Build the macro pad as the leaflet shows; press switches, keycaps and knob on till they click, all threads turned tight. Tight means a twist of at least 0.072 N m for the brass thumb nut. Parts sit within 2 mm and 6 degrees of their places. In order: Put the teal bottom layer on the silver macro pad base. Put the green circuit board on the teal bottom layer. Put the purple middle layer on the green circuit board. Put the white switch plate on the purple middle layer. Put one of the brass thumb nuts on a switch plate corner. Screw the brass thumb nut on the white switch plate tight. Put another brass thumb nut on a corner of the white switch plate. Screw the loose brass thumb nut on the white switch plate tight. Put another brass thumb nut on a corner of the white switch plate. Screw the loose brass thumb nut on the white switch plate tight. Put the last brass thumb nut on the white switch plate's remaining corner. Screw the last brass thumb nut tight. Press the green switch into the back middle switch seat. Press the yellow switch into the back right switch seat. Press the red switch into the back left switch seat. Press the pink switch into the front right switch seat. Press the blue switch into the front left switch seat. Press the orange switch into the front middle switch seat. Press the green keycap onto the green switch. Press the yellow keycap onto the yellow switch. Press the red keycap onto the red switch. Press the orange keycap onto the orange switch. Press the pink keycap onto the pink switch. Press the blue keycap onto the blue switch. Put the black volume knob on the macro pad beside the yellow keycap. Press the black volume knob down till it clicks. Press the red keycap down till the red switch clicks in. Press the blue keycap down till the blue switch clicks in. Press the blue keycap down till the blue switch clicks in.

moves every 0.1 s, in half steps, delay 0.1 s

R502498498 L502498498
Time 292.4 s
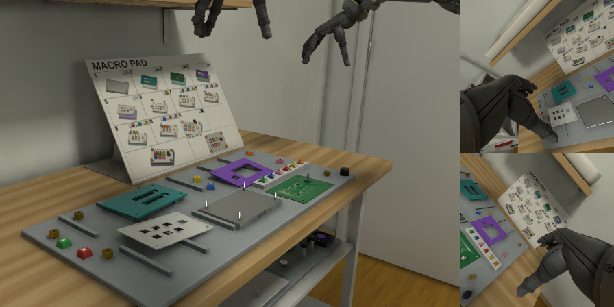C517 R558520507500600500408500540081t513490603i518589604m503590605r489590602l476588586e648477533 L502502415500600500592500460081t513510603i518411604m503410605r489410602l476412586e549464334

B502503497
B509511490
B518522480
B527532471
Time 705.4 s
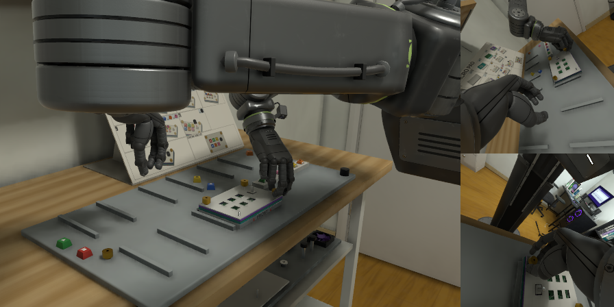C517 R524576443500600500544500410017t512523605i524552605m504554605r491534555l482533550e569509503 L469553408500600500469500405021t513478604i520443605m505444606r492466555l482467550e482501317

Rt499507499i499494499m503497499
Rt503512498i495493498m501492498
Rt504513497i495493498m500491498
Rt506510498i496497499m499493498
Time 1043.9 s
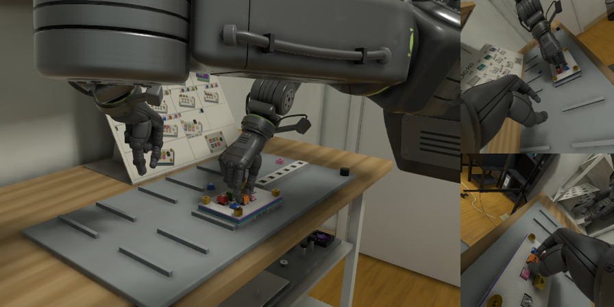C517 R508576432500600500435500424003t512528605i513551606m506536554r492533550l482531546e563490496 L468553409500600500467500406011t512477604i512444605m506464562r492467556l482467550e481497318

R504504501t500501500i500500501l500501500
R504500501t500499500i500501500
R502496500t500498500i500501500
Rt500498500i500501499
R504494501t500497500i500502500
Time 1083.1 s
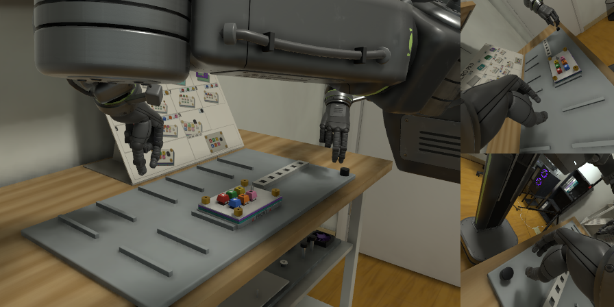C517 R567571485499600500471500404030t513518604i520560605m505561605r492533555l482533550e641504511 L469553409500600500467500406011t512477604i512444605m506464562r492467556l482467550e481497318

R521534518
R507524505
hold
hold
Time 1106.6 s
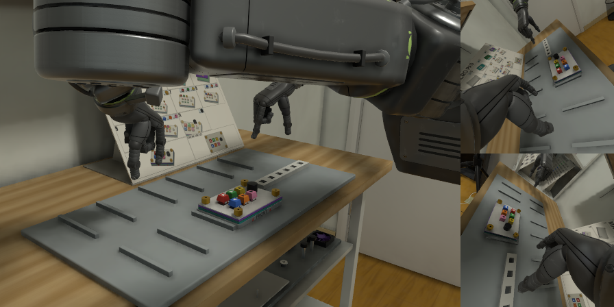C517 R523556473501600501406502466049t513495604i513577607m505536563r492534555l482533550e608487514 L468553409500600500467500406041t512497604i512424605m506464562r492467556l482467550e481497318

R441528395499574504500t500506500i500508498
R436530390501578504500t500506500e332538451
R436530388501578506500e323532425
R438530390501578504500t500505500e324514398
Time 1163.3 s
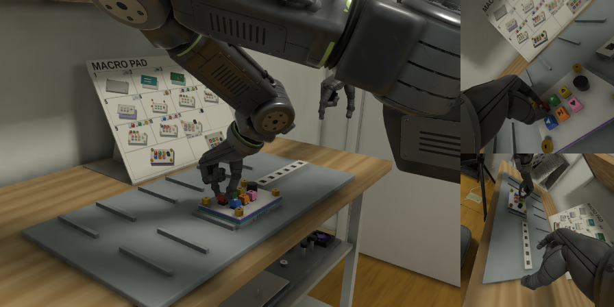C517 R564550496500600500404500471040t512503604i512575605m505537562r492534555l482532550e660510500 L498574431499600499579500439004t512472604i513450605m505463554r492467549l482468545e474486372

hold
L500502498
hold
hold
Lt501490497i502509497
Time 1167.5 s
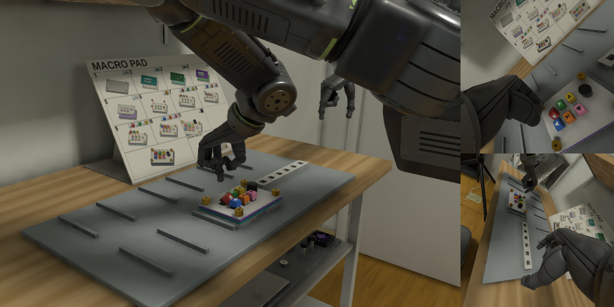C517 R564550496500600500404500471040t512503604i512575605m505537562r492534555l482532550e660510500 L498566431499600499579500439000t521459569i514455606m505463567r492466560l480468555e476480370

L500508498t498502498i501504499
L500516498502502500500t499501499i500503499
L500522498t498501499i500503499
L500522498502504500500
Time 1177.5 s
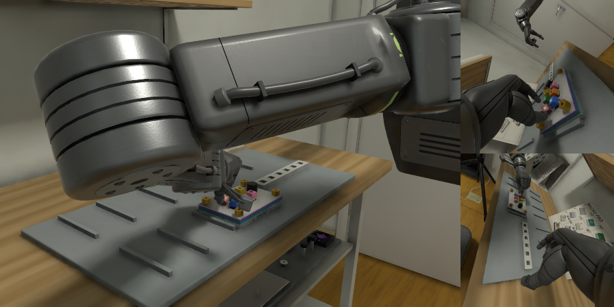C517 R564550496500600500404500471040t512503604i512575605m505537562r492534555l482532550e660510500 L499572427495584554459547422011t512477605i513444605m505463562r492466555l482467550e480515320

L501512506
L502506502
hold
L500500500
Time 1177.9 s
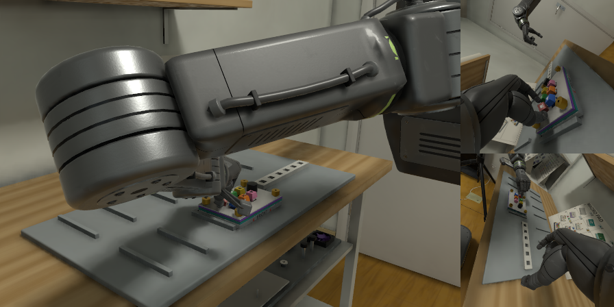C517 R564550496500600500404500471040t512503604i512575605m505537562r492534555l482532550e660510500 L499575429495584554459547422011t512477605i513444605m505463562r492466555l482467550e480517321

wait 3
Lt500497500i500502500
Lt500495500i500504500
Lt500495500i500504500
Lt500495500i500505500
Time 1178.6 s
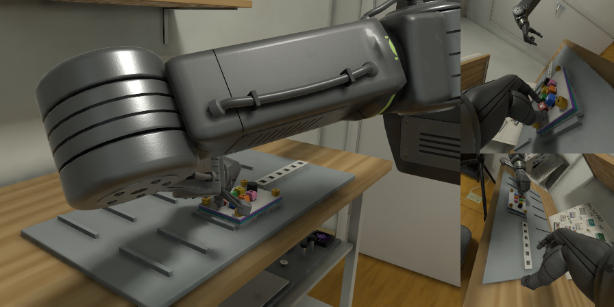C517 R564550496500600500404500471040t512503604i512575605m505537562r492534555l482532550e660510500 L499575429495584554459547422008t512474605i513446605m505463562r492466555l482467550e480517322

Lt500499500i500501500
Lt501494498i501506498m500500499r500500499l500500499
Lt501491497i501509497m500500497r500500497l500500498
hold
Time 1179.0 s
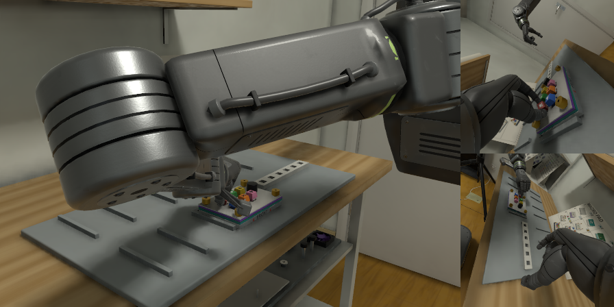C517 R564550496500600500404500471040t512503604i512575605m505537562r492534555l482532550e660510500 L499575429495584554459547422005t512473605i513448605m505463562r492466555l482467550e480517321

Lt501490497m500500497l501500498
Li501509497m500500497r500500498l501500498
Lr500500498
Lm500500497r500500498l500500498
hold
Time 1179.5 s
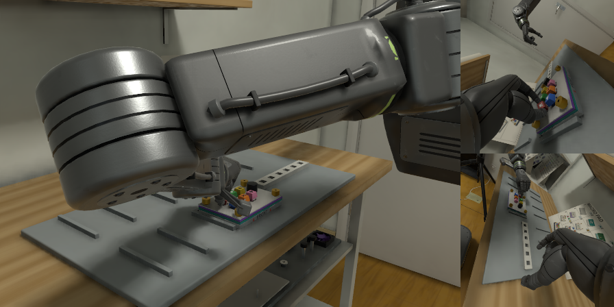C517 R564550496500600500404500471040t512503604i512575605m505537562r492534555l482532550e660510500 L499575429495584554459547422004t513472604i513449605m505463557r492466551l483467547e480517322

L500496498m500500498r500500498l500500498
L500492498m500500498r500500498
L502482498500502502500
L502474498
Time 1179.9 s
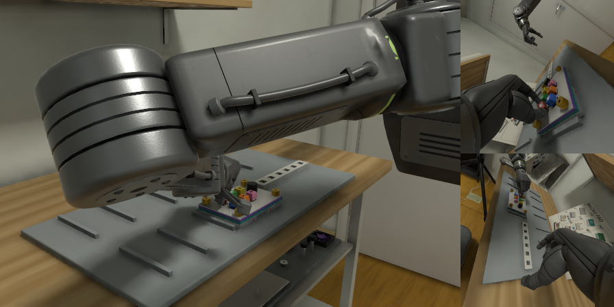C517 R564550496500600500404500471040t512503604i512575605m505537562r492534555l482532550e660510500 L499574429495584554459547422004t513472604i513449605m506463555r492466549l482467545e480517321

L508464512494502499500m500499498r499499499l500499499
L517460530486506497500
L531462561472512497500
L543476590456518493500
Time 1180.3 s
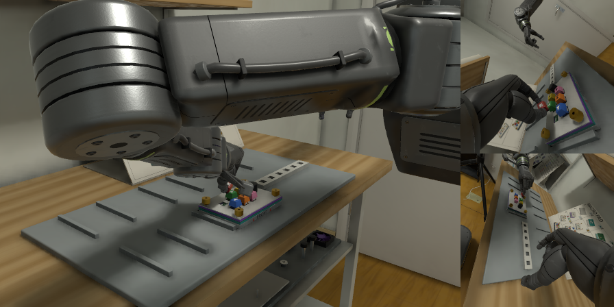C517 R564549496500600500404500471040t512503604i512575605m505537562r492534555l482532550e660510500 L501568432497586550457544421004t513472604i513449605m506462553r491466548l482466544e477510325

L553488614444520493500
L559494626439522490500r500499499l500499499
L562496630439524488500
L566496629442526485500e609418744
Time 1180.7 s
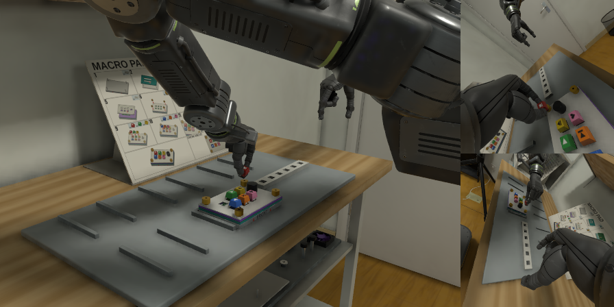C517 R564550497500600500404500471040t512503604i512575605m505537562r492534555l482532550e660510500 L510567450507598520449521417004t513472604i513449605m506462552r491465547l482465543e474484363

L561506614450524486500e598478695
L549526585462518488500e565530635
L531544551475510493500e529556579
L514550521e501562537
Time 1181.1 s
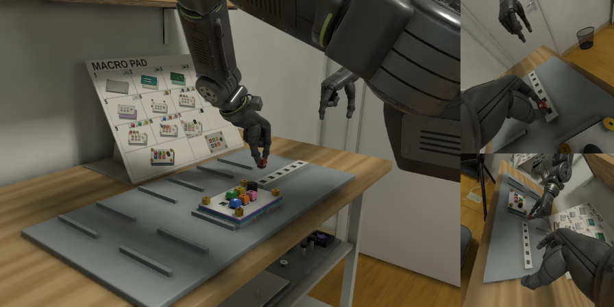C517 R565550497500600500404500471040t512503604i512575605m505537562r492534555l482532550e660510500 L519569468515598490439501421004t513472604i513449605m506462552r491465547l482465543e490476399

L505538505
L502522498
hold
hold
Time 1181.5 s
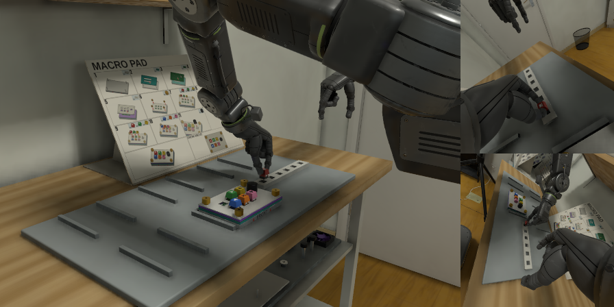C517 R564550496500600500404500471040t512503604i512575605m505537562r492534555l482532550e660510500 L520575470516598486438499422004t513472604i513449605m506462552r491465547l482465543e490484404

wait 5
L501498496
hold
L499498496
hold
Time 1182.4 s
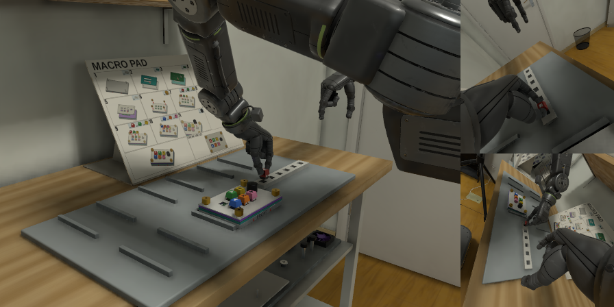C517 R564550497500600500404500471040t512503604i512575605m505537562r492534555l482532550e660510500 L521575470516598487438499422004t513472604i513449605m506462552r491465547l482465543e490484403

hold
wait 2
L499502496506498499500
L499502496510496500500
L499506496e481516482
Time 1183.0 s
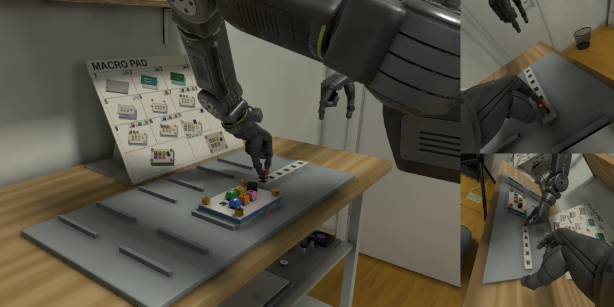C517 R564550497500600500404500471040t512503604i512575605m505537562r492534555l482532550e660510500 L520576470516598489438501421004t513472604i513449605m506462552r491465547l482465543e490484403

L499506496506498501500e486518489
L498508498e489518494
L500508498e493516496
L500510498e494516499
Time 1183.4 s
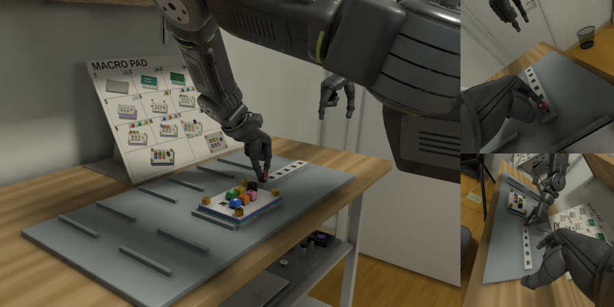C517 R564550496500600500404500471040t512503604i512575605m505537562r492534555l482532550e660510500 L520577470516598492439503420004t513472604i513449605m506462552r491465547l482465543e487486401

L501508496e494516499
L500504498
hold
L500500498
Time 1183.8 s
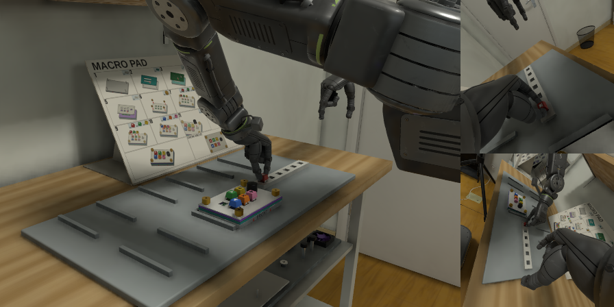C517 R564550496500600500404500471040t512503604i512575605m505537562r492534555l482532550e660510500 L520578470516598492440503420004t513472604i513449605m506462552r491465547l482465543e486489400

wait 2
Lt501495499i501504499
Lt500501500i500501500
Li500499500
Lt500502500i500498500
Lt500502500i500498500
Lt500503500i500497500
Lt500504500i500497500
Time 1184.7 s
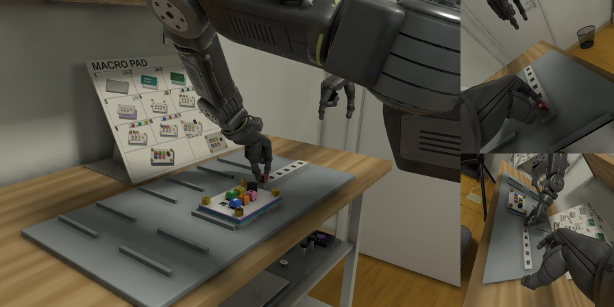C517 R564550497500600500404500471040t512503604i512575605m505537562r492534555l482532550e660510500 L520578470516598492440503420008t512475605i513446605m506462552r491465547l482465543e486489400

Lm500501504r500502502l500500502
Lm500502506r500501505l500501503
Lm500500506r500501504l501503504
Lr500500503l501502504
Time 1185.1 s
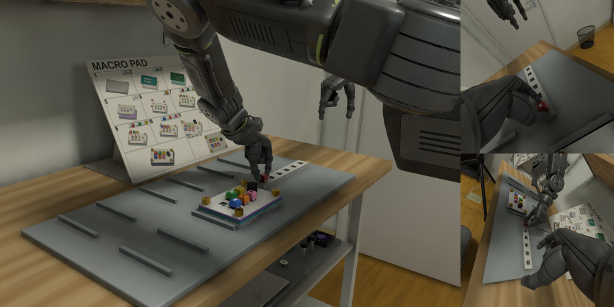C517 R564550497500600500404500471040t512503604i512575605m505537562r492534555l482532550e660510500 L520578470516598492440503420012t512478605i513443605m506463557r492466550l482466545e486489400

Lm500499503r500499503l500500503
Lr500499503l500500502
hold
L500492498m500500501l500500501
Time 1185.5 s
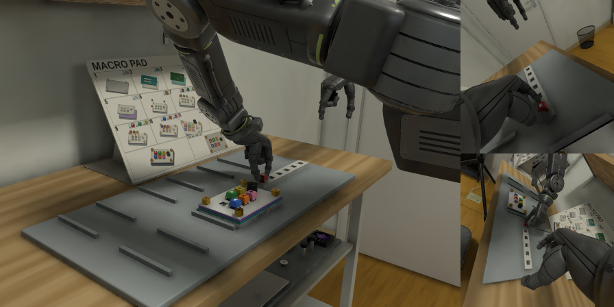C517 R564550497500600500404500471040t512503604i512575605m505537562r492534555l482532550e660510500 L520578470516598492440503420013t512478605i513443605m506462560r492465554l482467549e486489400

L500480498r500500501l500500501
L501472496500488502500
L503470496497468506500m500501501r500501501
L503478496494446509500
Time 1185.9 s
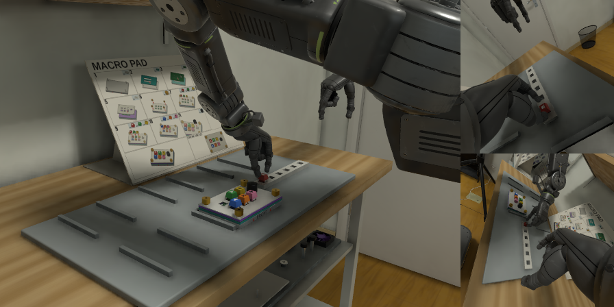C517 R564550497500600500404500471040t512503604i512575605m505537562r492534555l482532550e660510500 L520575470515599492442503418013t512478605i513443605m506462561r492465555l482467550e486487400

L503488496494430511500
L503494496493422513500m500500501
L503496496495418513500
L501498496495416513500e591442546
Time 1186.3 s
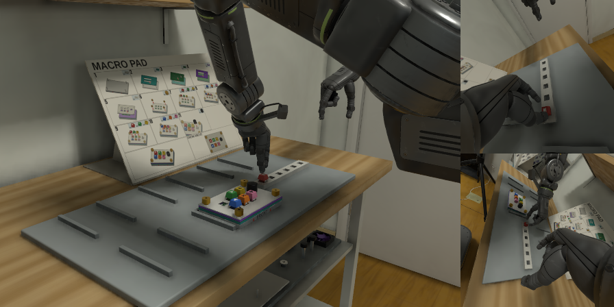C517 R564550496500600500404500471040t512503604i512575605m505537562r492534555l482532550e660510500 L521573470512599494479497402012t512478605i513443605m506463562r492466555l482467550e494474403

L499500496497414514500e583460543
L499500494497414514500e570478538
L499500494497416514500e551492532
L501500494500416512500e528510526
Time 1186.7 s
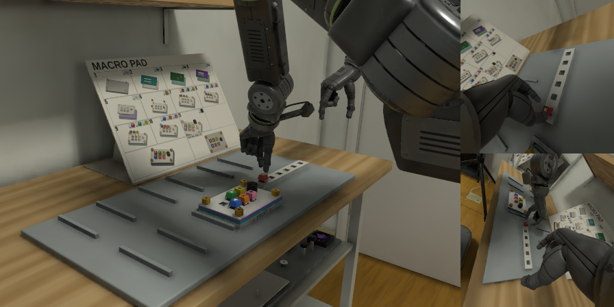C517 R564550497500600500404500471040t512503604i512575605m505537562r492534555l482532550e660510500 L520573470507600498530496405012t512478605i513443605m506463562r492466555l482467550e508466410

L503500494500418510500e502530521
L505502495500428508500e486540518
L505500495501442506500e479544514
L503500494499462504500
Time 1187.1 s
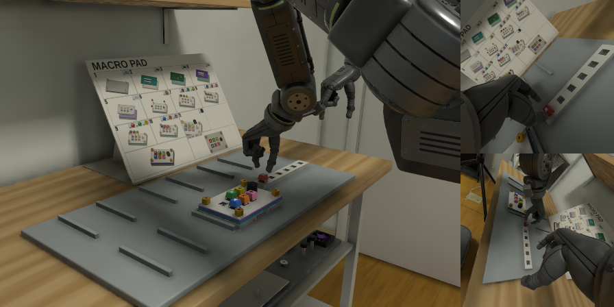C517 R564550497500600500404500471040t512503604i512575605m505537562r492534555l482532550e660510500 L520573469502600500570499428012t512478605i513443605m506463562r492466555l482467550e510469413

L503500496500480502500
Le495512503
hold
hold
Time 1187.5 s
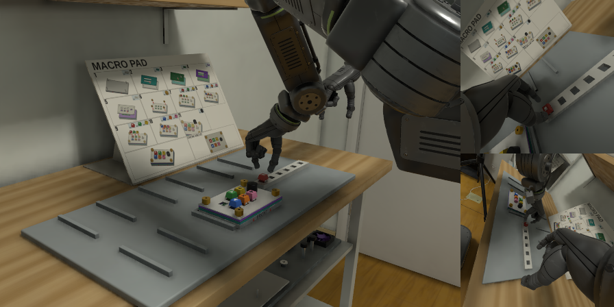C517 R564550497500600500404500471040t512503604i512575605m505537562r492534555l482532550e660510500 L521573469500600500578500438012t512478605i513443605m506463562r492466555l482467550e508473415

hold
hold
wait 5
L498510498500498500500e487520502
L496522497e475538501
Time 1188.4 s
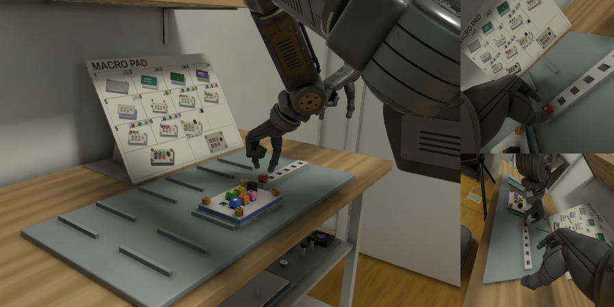C517 R564550497500600500404500471040t512503604i512575605m505537562r492534555l482532550e660510500 L521573469500600500578500438012t512478605i513443605m506463562r492466555l482467550e508473414

L498528498e471546502
L498522498e477538502
L501512496e487524502
hold
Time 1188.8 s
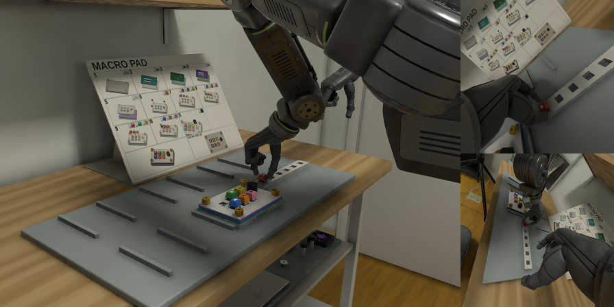C517 R564550497500600500404500471040t512503604i512575605m505537562r492534555l482532550e660510500 L520578469500600500579499438012t512478605i513443605m506463562r492466555l482467550e504479415

hold
L500500498
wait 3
Lt500497500i499502500
Lt500495500i500505500
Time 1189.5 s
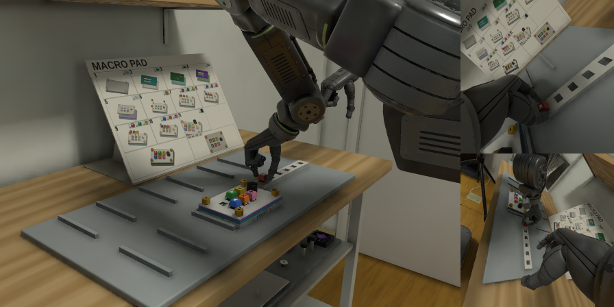C517 R564550497500600500404500471040t512503604i512575605m505537562r492534555l482532550e660510500 L520578469500600500579499438012t512478605i513443605m506463562r492466555l482467550e503481415

Lt500495500
Lt500495500i500505500
Lt500495500i500505500
Lt500499500i500501500
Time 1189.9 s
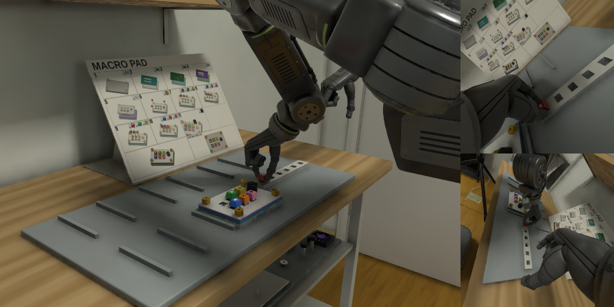C517 R564550497500600500404500471040t512503604i512575605m505537562r492534555l482532550e660510500 L520578469500600500579499438006t512473605i513448606m506463562r492466555l482467550e503481415

Lt501494498i501505498m500500499
Lt501490496i502510496m500500497r500500498l501500498
Lt501487496i502512496
Lt501488496m500500497r500500497
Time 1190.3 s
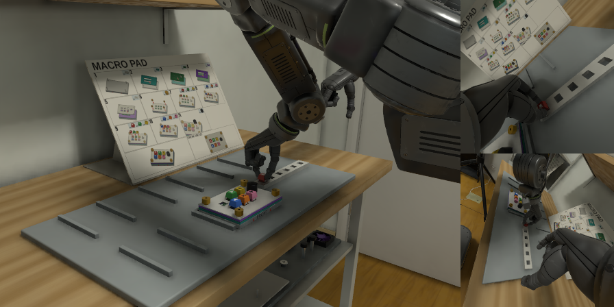C517 R564550497500600500404500471040t512503604i512575605m505537562r492534555l482532550e660510500 L520578469500600500579499438004t513472604i513449605m506463561r492466554l482467549e503481415

Lm500500497l501500498
Lr500500498
Lm500500497r500500498l500500498
hold
Lm500500497r500500498l500500498
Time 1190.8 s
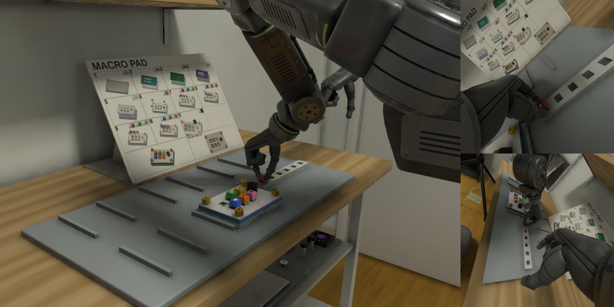C517 R564550497500600500404500471040t512503604i512575605m505537562r492534555l482532550e660510500 L520578469500600500579499438003t512472604i513449605m506463557r492466551l483467546e503481415

Ll501501500
hold
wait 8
L500494498e494504497
L500488498e491504494
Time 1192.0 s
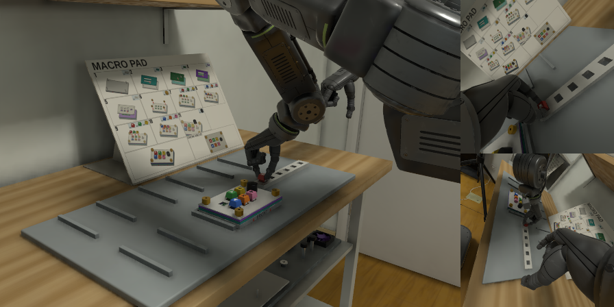C517 R564550497500600500404500471040t512503604i512575605m505537562r492534555l482532550e660510500 L520578469500600500579500438003t512472604i513449605m506463554r492467550l483468546e503481415

L501480496e484504489
L499472496e481500484
L494456487e465498469
L487440473e462484456
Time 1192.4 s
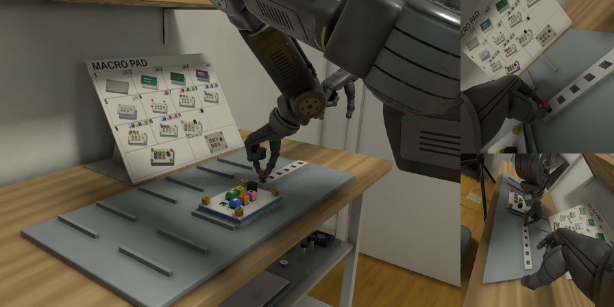C517 R564550497500600500404500471040t512503604i512575605m505537562r492534555l482532550e660510500 L520575469500600500579500438003t512472604i513449605m506463554r492467550l483468546e500481413

L470446443
L454462413
L442482393e429494403
L437492384e428502390
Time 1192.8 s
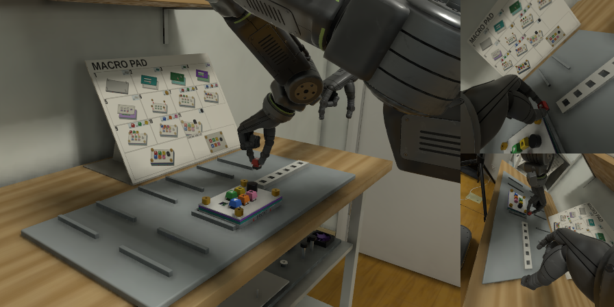C517 R564550497500600500404500471040t512503604i512575605m505537562r492534555l482532550e660510500 L515566459500600500579500438003t512472604i513449605m506463554r492467550l483468546e492477403

L436498381500500500500e437504386
L437502384500500502500e449498386
L445512395e461504399
L456524414e469514419
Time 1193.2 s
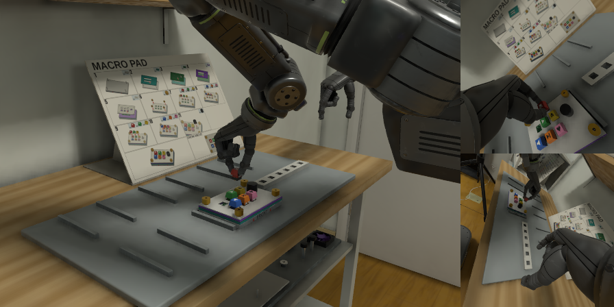C517 R564550496500600500404500471040t512503604i512575605m505537562r492534555l482532550e660510500 L504566440500600501578501438003t512472604i513449605m506463554r492467550l483468546e481477383

L470532443e481522453
L485534471e487524483
L496524489e494518501
Le497510506
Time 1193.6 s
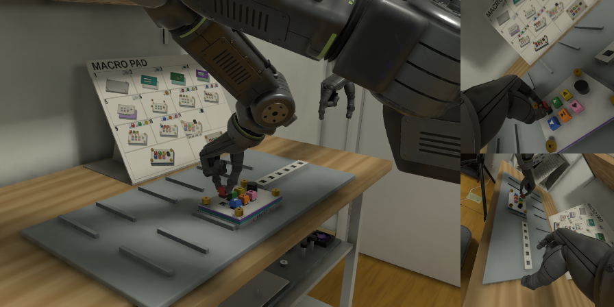C517 R564550496500600500404500471040t512503604i512575605m505537562r492534555l482532550e660510500 L499571431500600500578500438003t512472604i513449605m506463554r492467550l483468546e477480373

hold
hold
hold
hold
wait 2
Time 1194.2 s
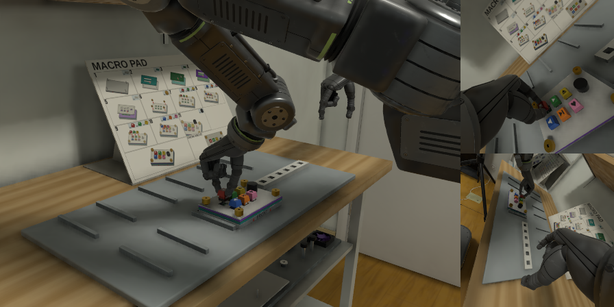C517 R564550496500600500404500471040t512503604i512575605m505537562r492534555l482532550e660510500 L499572431500600500579500438003t512472604i513449605m506463554r492467550l483468546e476481373

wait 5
L501502496502500502500
L501504496503498505500
L501506496505496507500
L501506496
L501506496
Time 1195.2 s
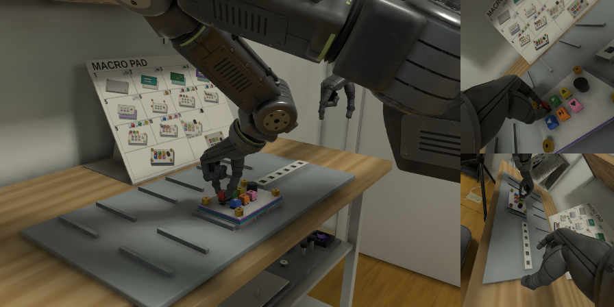C517 R564550496500600500404500471040t512503604i512575605m505537562r492534555l482532550e660510500 L499573431497600502579504439003t512472604i513449605m506463554r492467550l483468546e476482374

L500508498
L500508498
L500508498
L500506498
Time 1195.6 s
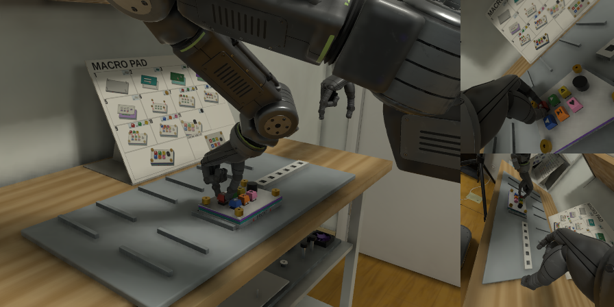C517 R564550496500600500404500471040t512503604i512575605m505537562r492534555l482532550e660510500 L499574431496600502579504439003t512472604i513449605m506463554r492467550l483468546e476484375

hold
hold
hold
L501502496
L501506496
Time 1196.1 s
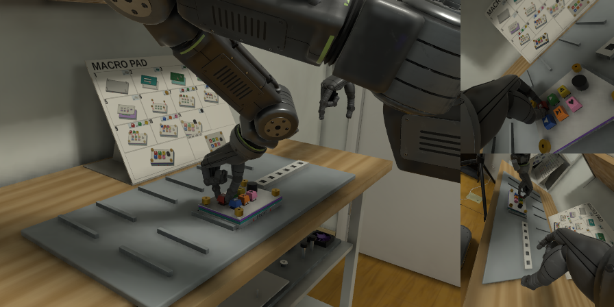C517 R564550496500600500404500471040t512503604i512575605m505537562r492534555l482532550e660510500 L499575431496600502580504440003t512472604i513449605m506463554r492467550l483468546e476485376

L500510498
L500512498
L500516498
L499518496
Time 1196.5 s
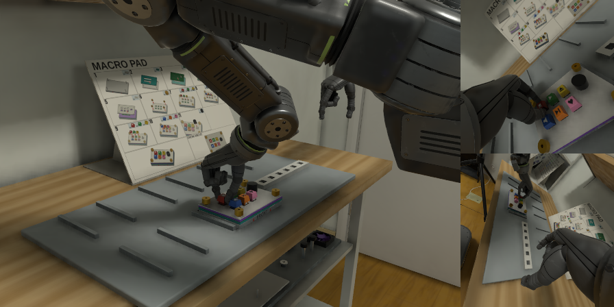C517 R565550496500600500404500471040t512503604i512575605m505537562r492534555l482532550e660510500 L499575431496600502580505440003t512472604i513449605m506463554r492467550l483468546e475485376

L499518496
L499518496
hold
Li502509498
Lt501494498
